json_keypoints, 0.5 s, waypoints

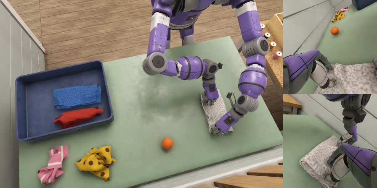R 487 -17 22, 1 0 -100, 100 10 1, 31, tips 14 22 125, 21 67 126, 4 68 126, -12 67 122. L 653 -37 22, 1 0 -100, -53 85 -1, 30, tips 15 -22 125, 21 -67 125, 4 -67 125, -12 -66 122. Base. Camera 759 -491 1040, -36 10 -93, 25 97 1
{"right": {"points": [485.9, -17.2, 141.9, 461.8, -19.0, 21.7, 512.3, -14.2, 22.2], "thumb": [14.3, 22.0, 124.9], "index": [20.9, 67.1, 126.1], "middle": [3.9, 68.2, 125.6], "ring": [-12.4, 66.9, 121.8]}, "left": {"points": [652.0, -36.4, 141.6, 639.7, -15.8, 21.5, 665.9, -57.8, 21.8], "thumb": [15.1, -22.0, 124.6], "index": [20.6, -66.6, 125.5], "middle": [3.9, -66.5, 125.0], "ring": [-12.1, -65.7, 121.5]}, "base": [0.0, 0.0, 0.000]}

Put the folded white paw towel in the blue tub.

{"right": {"points": [484.7, -17.5, 135.2, 474.8, -18.2, 15.2, 494.7, -16.1, 15.2], "thumb": [17.3, 48.8, 117.9], "index": [20.3, 52.2, 121.6], "middle": [3.9, 58.9, 123.5], "ring": [-12.4, 60.2, 121.8]}, "left": {"points": [652.4, -35.7, 135.6, 641.8, -18.4, 15.6, 663.2, -52.6, 15.6], "thumb": [15.0, -23.4, 124.2], "index": [20.6, -56.7, 125.6], "middle": [3.9, -58.6, 125.8], "ring": [-12.1, -56.0, 121.6]}, "base": [0.0, 0.1, 0.000]}
